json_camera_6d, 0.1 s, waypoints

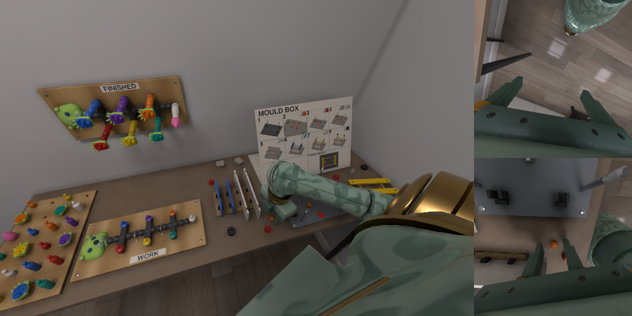R 120 198 595, -1 72 69, 51 60 -62, 36. L -463 451 181, 0 70 71, 47 63 -62, 110. Base. Head -36 44. Camera 580, 0 -72 -70
{"right": {"position": [0.120, 0.198, 0.595], "rotation": [0.860, -0.348, 0.374, 0.511, 0.601, -0.615], "gripper": 0.036}, "left": {"position": [-0.463, 0.451, 0.181], "rotation": [0.882, -0.338, 0.327, 0.470, 0.628, -0.620], "gripper": 0.110}, "base": [0.000, 0.000, 0.000], "head": [-0.625, 0.772]}

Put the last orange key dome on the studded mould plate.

{"right": {"position": [0.120, 0.205, 0.601], "rotation": [0.860, -0.347, 0.374, 0.510, 0.601, -0.616], "gripper": 0.036}, "left": {"position": [-0.463, 0.451, 0.181], "rotation": [0.888, -0.326, 0.325, 0.460, 0.630, -0.626], "gripper": 0.110}, "base": [0.000, 0.000, 0.000], "head": [-0.625, 0.772]}
